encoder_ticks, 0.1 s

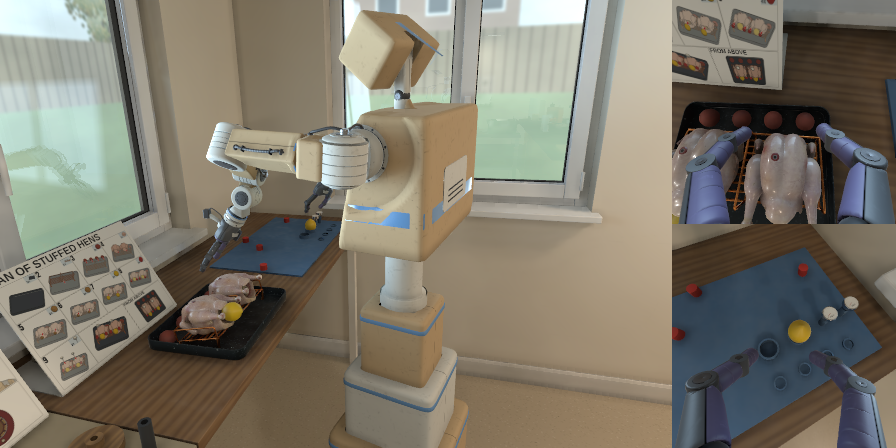R joints 36 29 0 68 -44 -62 144, 580 -473 137, 55 -16 -82, -28 -96 0, 59, tips 0 -38 146, 0 37 146. L joints 95 2 -121 77 -64 -22 -82, 537 161 153, 51 19 -84, 35 -94 0, 76, tips 0 46 146, 0 -46 147. Torso joints 587. Base. Camera -386 1025 659, 47 -82 -32, -87 -49 -3
2454,2376,2044,2824,1543,1344,3689,59,0,-38,146,0,37,146,3130,2071,666,2922,1315,1800,1111,76,0,46,146,0,-46,147,587,0,0,2048

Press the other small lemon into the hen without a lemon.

2452,2374,2046,2832,1540,1339,3693,59,0,-38,146,0,38,146,3132,2075,666,2929,1316,1797,1113,76,0,47,147,0,-47,146,587,16,-42,2065
